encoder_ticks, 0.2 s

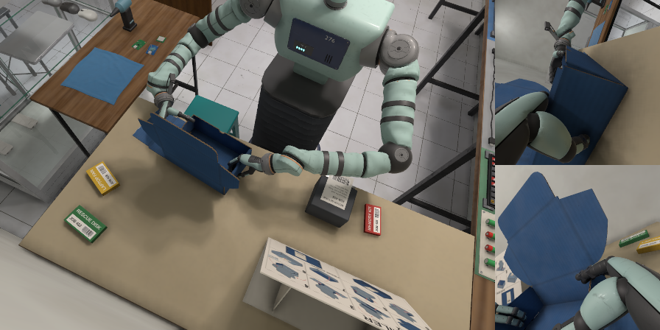R joints 11 45 -1 96 133 -49 18, 501 -259 74, 7 98 -19, 99 -6 8, 80, tips 16 -7 104, 18 84 106, 6 87 105. L joints 67 39 -67 94 84 -33 -27, 529 -36 26, 40 -25 -88, 4 97 -26, 9, tips 12 -35 102, 17 -56 104, 4 -57 104. Torso joints 230. Base. Camera 929 127 905, -45 -15 -88, -47 88 9
2170,2558,2035,3144,3556,1495,2249,80,16,-7,104,18,84,106,6,87,105,2816,2495,1286,3112,3004,1667,1739,9,12,-35,102,17,-56,104,4,-57,104,230,0,0,2048

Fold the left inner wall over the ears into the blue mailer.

2170,2558,2034,3141,3556,1492,2248,80,13,-7,104,18,86,105,3,86,106,2813,2494,1288,3112,3009,1675,1725,0,18,-61,86,17,-41,99,4,-51,101,229,0,0,2048
